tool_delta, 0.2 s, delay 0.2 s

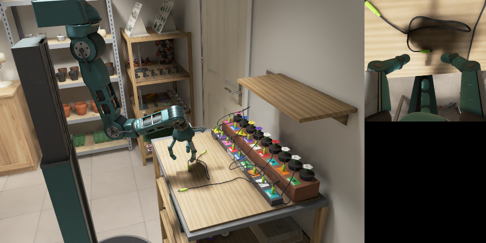R -27 713 1149, 0 100 0, -34 0 -94, 76, tips 0 -46 152, 40 23 152, -41 23 153. Base. Camera 808, -2 43 90, 100 5 0

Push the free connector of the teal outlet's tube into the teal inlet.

R512534500498500496479t500511488i490494486m511494486
